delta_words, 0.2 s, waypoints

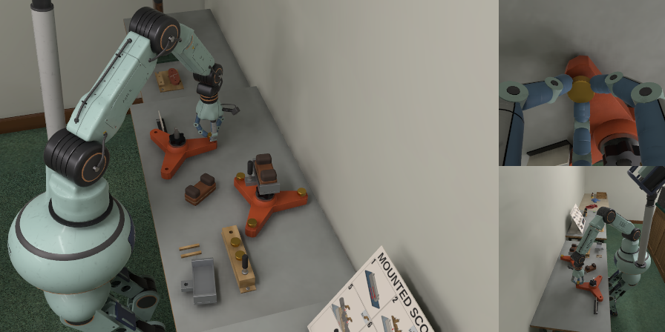R -120 1173 1467, 0 100 0, -66 0 -75, 20, tips 0 -19 145, 15 9 145, -15 9 144. Base. Camera 1237, 1 67 74, 100 -1 0

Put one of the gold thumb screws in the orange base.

R down 6 tipaway 0 close 14t500520489i476486483m524485484 B500500500
